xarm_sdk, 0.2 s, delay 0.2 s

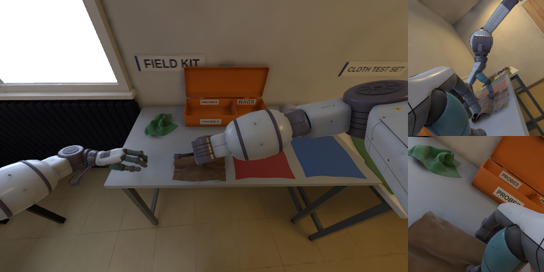R 626 20 851, 1 1 -100, 100 1 1, 35, tips 22 32 153, 30 85 154, 6 90 154. L 571 292 878, 12 -66 -74, -13 73 -67, 30, tips 21 -33 153, 30 -83 154, 6 -83 154. Base. Head 0 45. Camera 195 0 1449, 71 0 -71, 0 -100 0
right.set_servo_cartesian([625.9, 19.5, 851.2, 179.3, -0.3, 90.4])
right.set_gripper_position(253)
right.move_thumb(21.6, 31.7, 152.6)
right.move_index(29.7, 85.3, 154.0)
right.move_middle(5.9, 89.8, 154.1)
left.set_servo_cartesian([570.5, 291.7, 878.4, -137.8, 0.0, -169.7])
left.set_gripper_position(212)
left.move_thumb(21.2, -32.9, 153.0)
left.move_index(29.8, -83.0, 154.4)
left.move_middle(5.7, -82.8, 154.2)
base.move(0.0, 0.0, 0.0)
head.move(0.1, 45.1)

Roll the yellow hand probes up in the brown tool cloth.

right.set_servo_cartesian([626.1, 19.5, 859.7, 179.3, -0.4, 90.4])
right.set_gripper_position(152)
right.move_thumb(21.7, 41.3, 150.5)
right.move_index(29.6, 78.0, 153.0)
right.move_middle(5.9, 84.8, 153.0)
left.set_servo_cartesian([570.4, 291.8, 878.5, -137.8, 0.0, -169.7])
left.set_gripper_position(214)
left.move_thumb(21.4, -33.1, 153.1)
left.move_index(29.8, -82.2, 154.4)
left.move_middle(5.7, -82.9, 154.2)
base.move(-0.1, 0.0, 0.0)
